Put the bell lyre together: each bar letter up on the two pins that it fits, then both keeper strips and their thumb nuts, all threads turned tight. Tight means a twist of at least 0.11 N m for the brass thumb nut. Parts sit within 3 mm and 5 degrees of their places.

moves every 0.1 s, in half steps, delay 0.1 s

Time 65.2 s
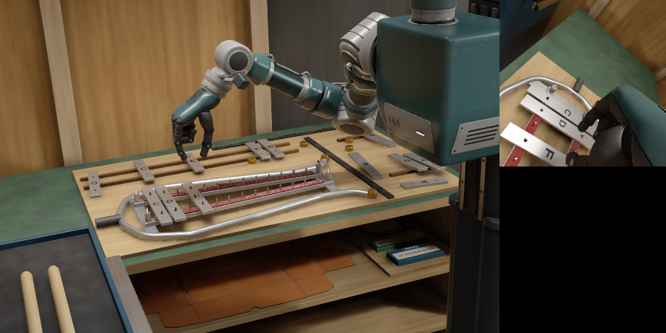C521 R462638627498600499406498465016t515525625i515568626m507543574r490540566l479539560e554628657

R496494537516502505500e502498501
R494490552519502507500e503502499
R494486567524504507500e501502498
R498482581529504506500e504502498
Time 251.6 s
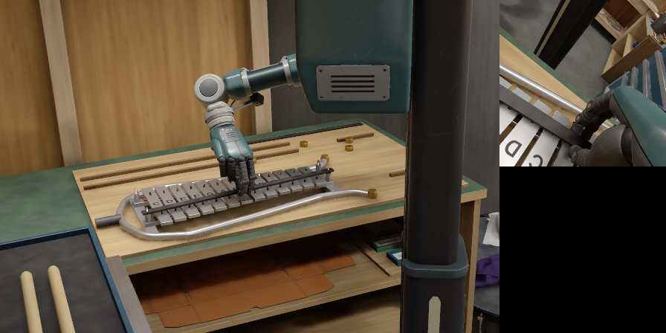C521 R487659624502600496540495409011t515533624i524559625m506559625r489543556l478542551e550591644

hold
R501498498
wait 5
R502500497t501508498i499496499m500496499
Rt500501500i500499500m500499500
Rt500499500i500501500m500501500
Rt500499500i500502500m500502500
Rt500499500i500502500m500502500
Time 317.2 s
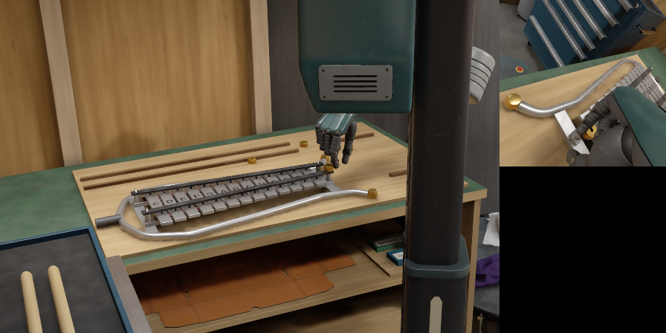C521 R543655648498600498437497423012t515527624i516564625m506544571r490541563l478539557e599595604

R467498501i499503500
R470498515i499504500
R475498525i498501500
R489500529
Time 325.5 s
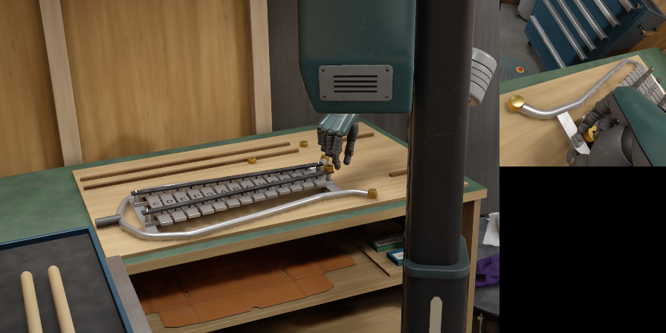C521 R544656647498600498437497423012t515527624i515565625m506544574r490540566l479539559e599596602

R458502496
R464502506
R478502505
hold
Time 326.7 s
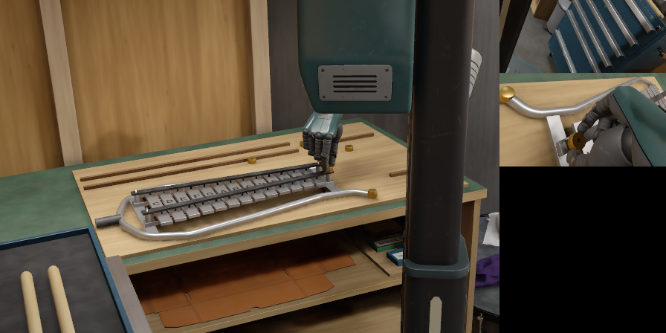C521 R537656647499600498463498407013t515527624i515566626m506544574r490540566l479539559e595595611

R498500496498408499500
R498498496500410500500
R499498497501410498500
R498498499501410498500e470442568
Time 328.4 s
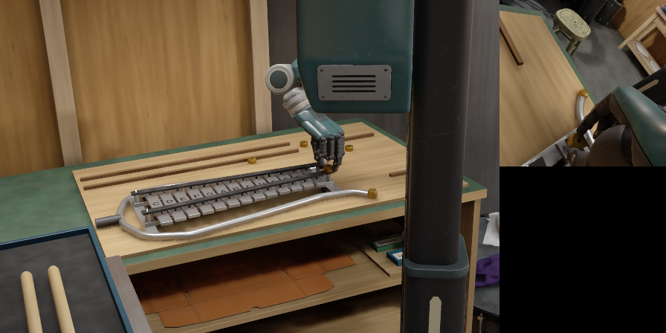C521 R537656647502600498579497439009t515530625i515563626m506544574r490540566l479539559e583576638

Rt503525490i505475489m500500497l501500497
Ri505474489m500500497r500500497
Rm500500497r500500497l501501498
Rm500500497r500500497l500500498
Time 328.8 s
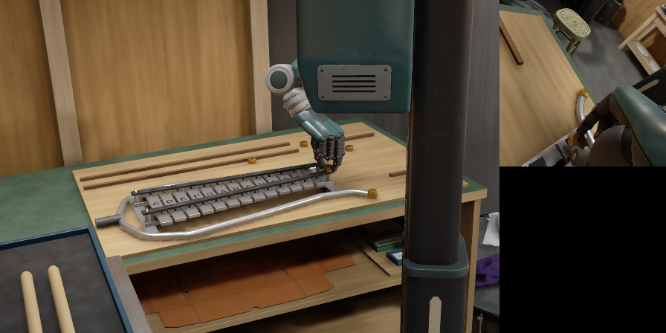C521 R537656647502600498579497439006t515532624i515562625m507544571r490540562l479539556e583576638

Rm500500497r500500497l500500498
R498498499500506500500
R498498499500540500500m500500497r500501497l500501498
R500498500500574500500
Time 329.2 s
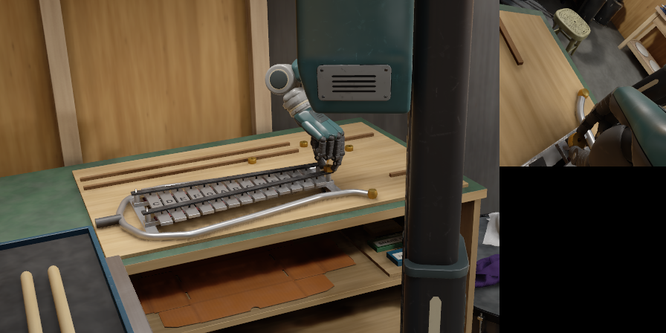C521 R537656647502600498577497436006t514532624i515562625m507544567r491540559l479539554e583577637

R500498500500582500500m500500497r499501498l500501498
R498498499502568501500
R498498499502558501500
R498498499500556500500t506523492m500501499r500502499l500501499
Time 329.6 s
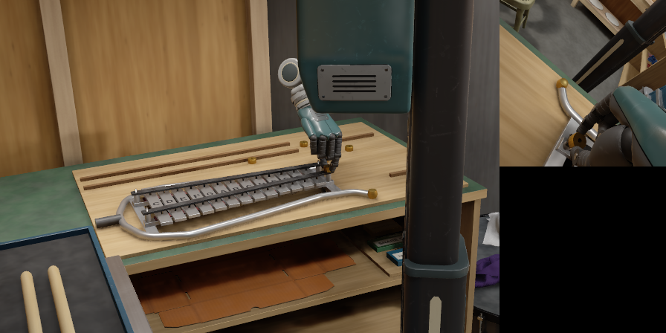C521 R537656647501600497540497408006t513532623i515562625m507544564r490541557l478541552e587582631

R497498501500554500500
R497498501502554501500
R497498501502554501500
R497498501502556501500
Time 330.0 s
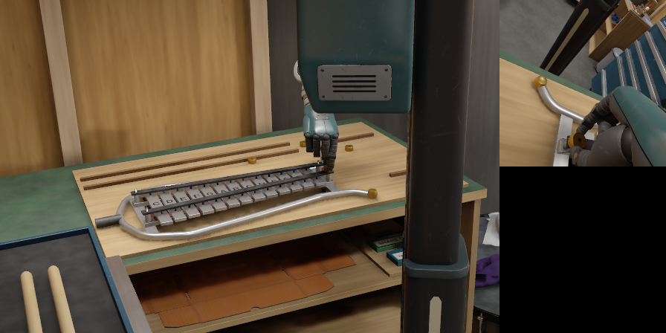C521 R537656647500600497497497400006t513532624i515562625m507545563r490543556l478542551e592588622

R499498502500554500500t507523491e520514463
R499498502502554501500
R499498502502554501500
R500498500502556501500
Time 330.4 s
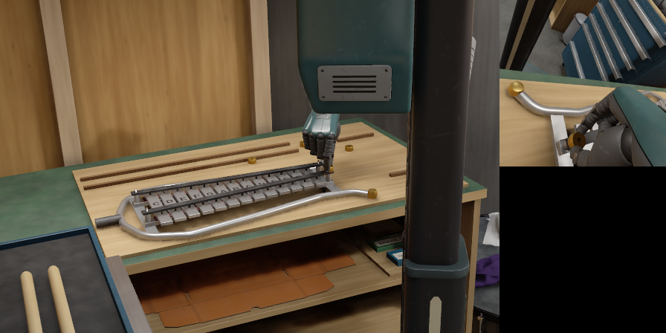C521 R537656647499600497461497408006t513533624i516562625m507545563r490543556l478542551e596591614

R500498500500556500500
R500498500500554500500
R499498502502540501500
R499498502502528501500t509523491i504475490
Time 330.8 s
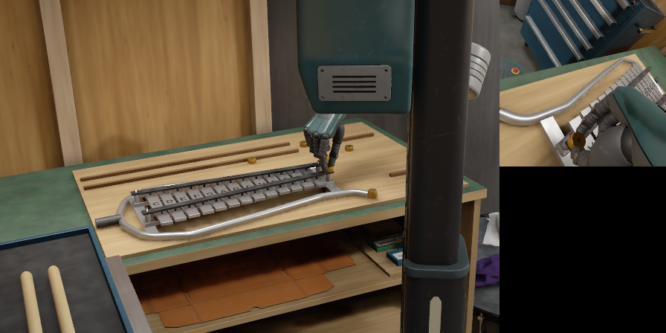C521 R537656647498600497433497426006t512533623i516562625m507545563r490543556l478542551e599594606

R499498502503520499500
R499498502503518499500
R500498500503518499500
R500498500500518500500
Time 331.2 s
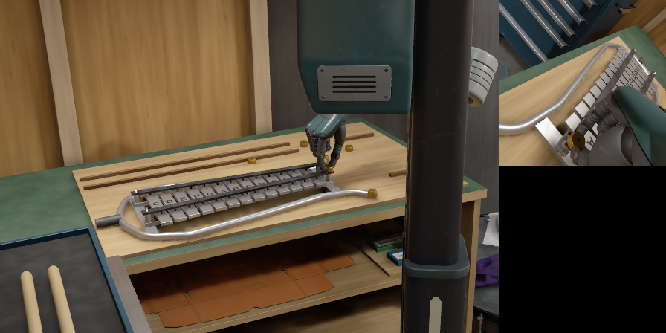C521 R537656647498600498421497438006t513533623i515562625m507545563r490543556l478542551e600595601

R498500499500500500500
Rt510523491
hold
hold
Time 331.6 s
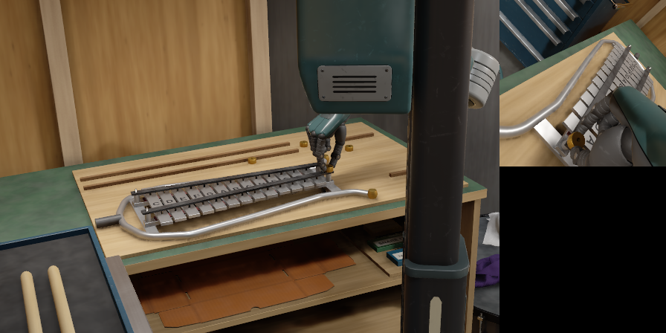C521 R537656647497600498419496441006t513533624i516562626m507545563r490543556l478542551e600596600

hold
R499500497501508498500
R499500497501516498500
R501498498500520500500
R501498498500520500500t511523491
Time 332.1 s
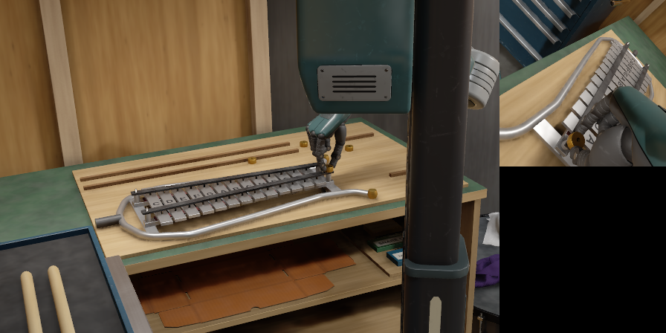C521 R537656647498600498416497445006t513533624i516562626m507545563r490543556l478542551e600596599

R500500500500514500500
hold
hold
Rt506512497i501487496
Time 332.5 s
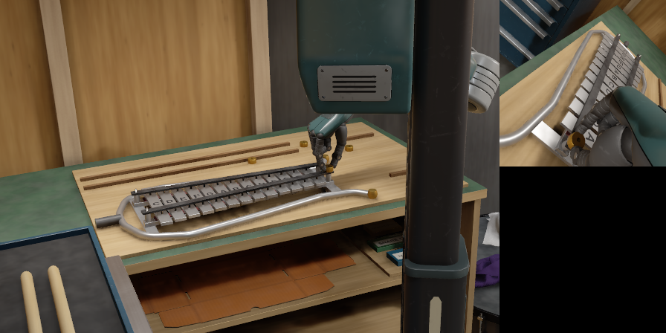C521 R537656647497600498412496453007t512532624i517563626m507545563r490543556l478542551e601597596

Rt499500500i500499500
Rt500499500i500501500
R498500499t501499500i500501500
Rt501498500i500501500
Rt501497500i500501500
Rt501495500i499504499m500499504r500500503l500499503
Rt502496500m500499506r500499504
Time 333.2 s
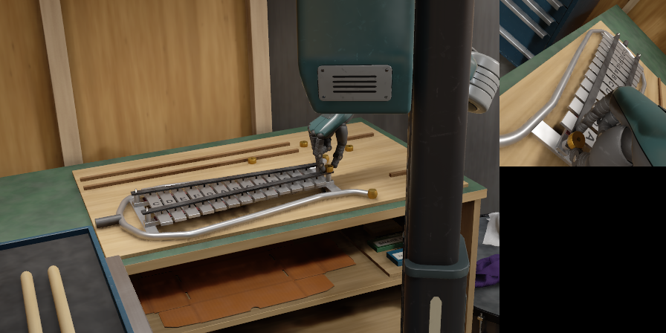C521 R537656647497600498412497453011t513529624i516566626m507545563r490543556l478542551e601597596

Ri499502499m500500506r500498507l501498506
Rm499500506l500499504
Rm499499505r500500504l500500503
Rr500500502l500500502
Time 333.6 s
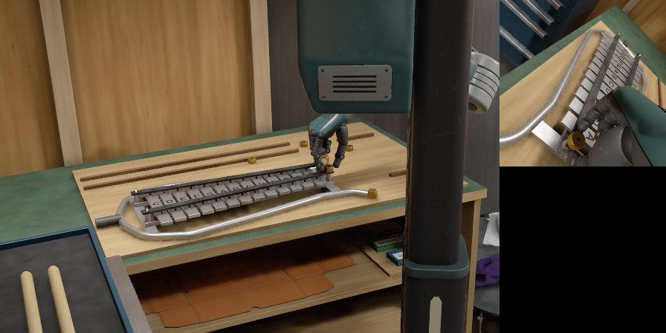C521 R537656647497600498412497453015t514526624i515568625m506544571r490541563l478540557e601597596

R498492499t501500501m500500502r500500502
R498478499e500500500
R503468514503502499500r500499501l501500501e489512503
R510464537501504498500m500500501r500499501e484512518
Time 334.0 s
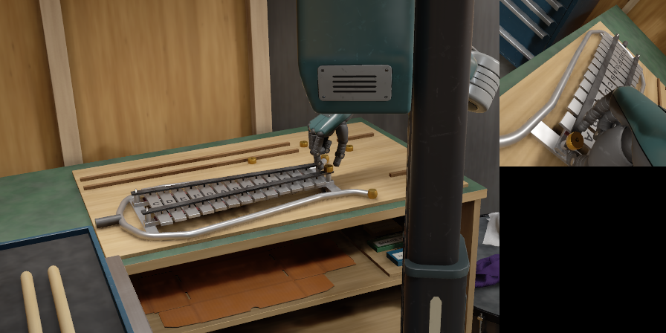C521 R537654647497600498412497453015t515526624i515569625m506543573r490541565l478539558e601597596

R519472565500510500500
R524484587500520500500
R527496598500528500500
R529498602501534498500
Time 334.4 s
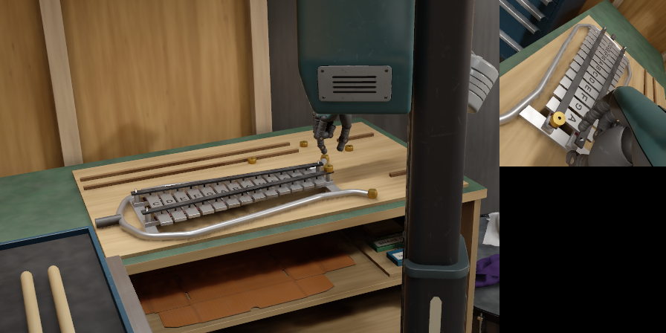C521 R541649659497600499408497460015t515526625i515569625m506543574r490540566l479540559e598598601

R530498600501534498500
R530498600501534498500
R529500602501534498500
R529500602501536498500
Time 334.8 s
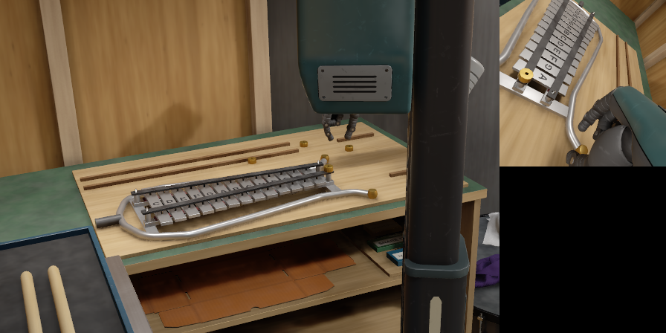C521 R547649680497600499402497482015t515526625i515569625m506543574r490540566l479540559e594596611

R528504599501536498500
R529510598501534498500
R524528580503528499500
R516550554504520498500
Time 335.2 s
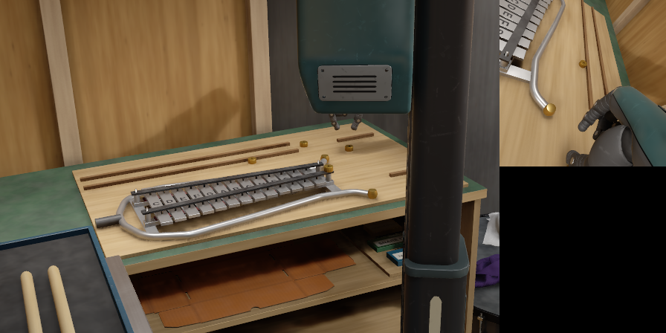C521 R553650700497600499400497506015t515526625i515569625m506543574r490540566l479540559e587594623

R508558526502512497500
R502548508
R498530499
R498514496
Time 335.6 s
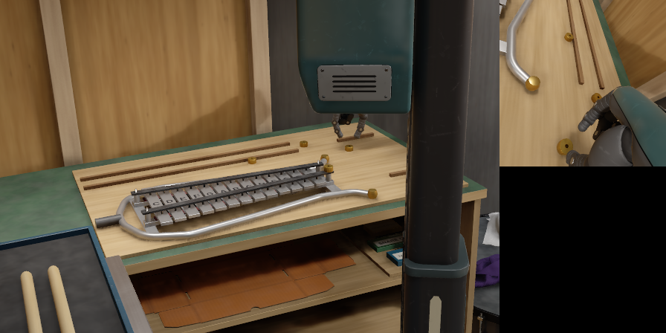C521 R556660708497600499401498516015t515526625i515569625m506543574r490540566l479540559e579594629

hold
hold
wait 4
R496496495
hold
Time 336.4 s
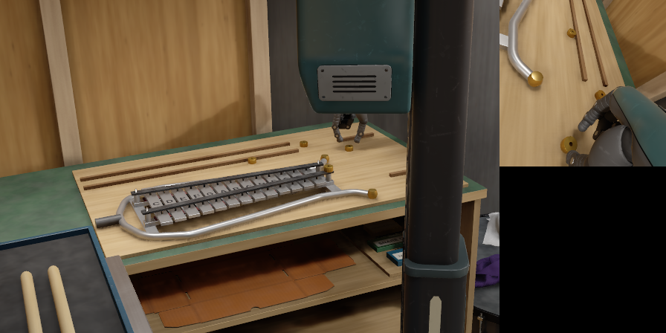C521 R556662708498600500401498516015t515526625i515569625m506543574r490540566l479540559e579594629

R498498496
hold
hold
R499500497
R499504497
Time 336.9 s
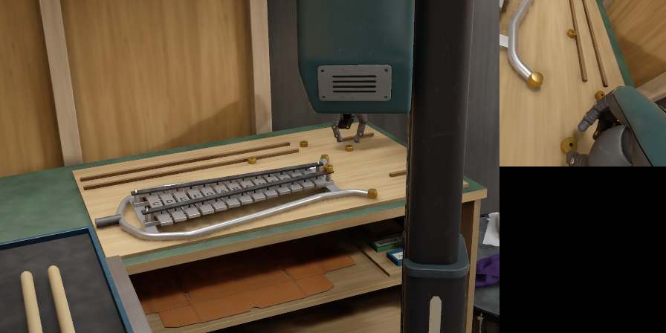C521 R556662708498600500401498516015t515526625i515569625m506543574r490540566l479540559e579594629

R500508496
R498510496
R498512496
R498510496
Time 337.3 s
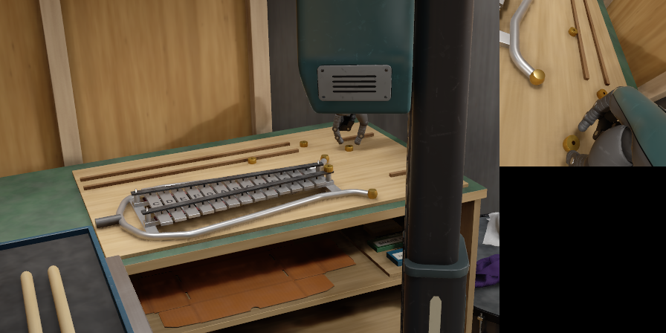C521 R556664708498600500401498516015t515526625i515569625m506543574r490540566l479540559e578595629

R499510497
R499510497
R498510496
R498508496
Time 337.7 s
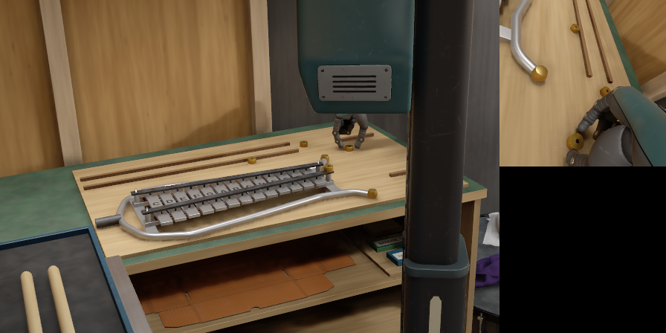C521 R556667708498600500401498516015t515526625i515569625m506543574r490540566l479540559e576595630

R498508496
R498498496
hold
hold
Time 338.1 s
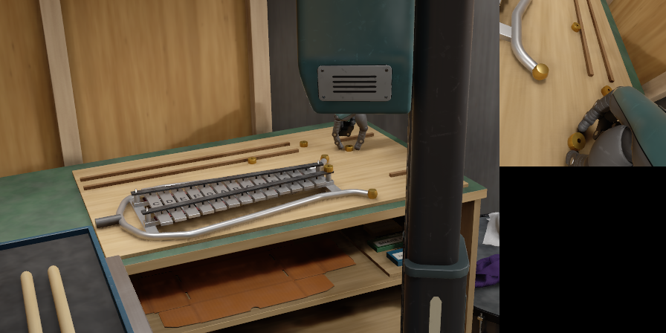C521 R556667708498600500401498516015t515526625i515569625m506543574r490540566l479540559e576595631

hold
hold
hold
R499496495t500505499i500498500
Rt500506500i500497501
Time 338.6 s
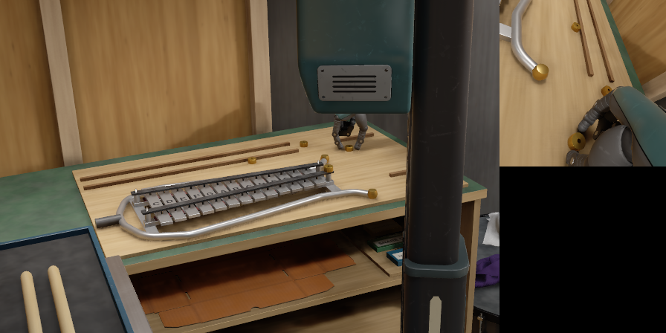C521 R556667708498600500401498516015t515526625i515569625m506543574r490540566l479540559e576595630

R499496495i500497500
Rt500504500i500495500
Rt500505500i500494500
Rt500502499i500498499
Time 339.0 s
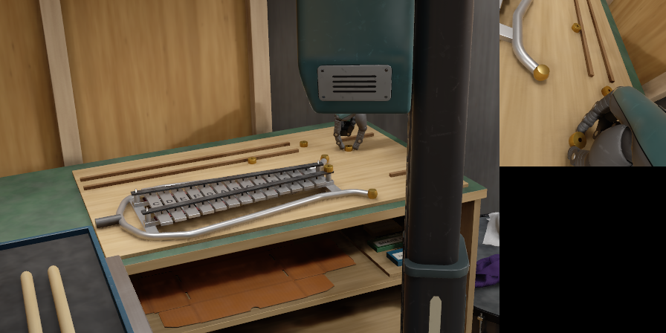C521 R556667708498600500401498516008t515532625i515565626m506543574r490540566l479540559e576595630

Rt500507498i500494498m500500498r500501499l500500499
Rt501511496i501490496m500500497r500500497l500500497
Ri501490497m500500497
Rt501511497i502490497m500500497r500500497
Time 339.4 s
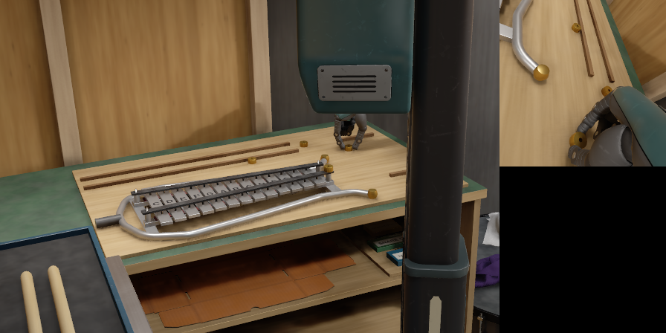C521 R556667708498600500401498516006t515533624i515564625m506544572r490540563l479540557e576595630

Rm500500497r500500497l501501498
R499490497t501511497i502489497m500500497r500500497l501501498
R499476497m500500497r500500497l500501498
R498454496500496500500t501512497m500500497r500500497l500500498
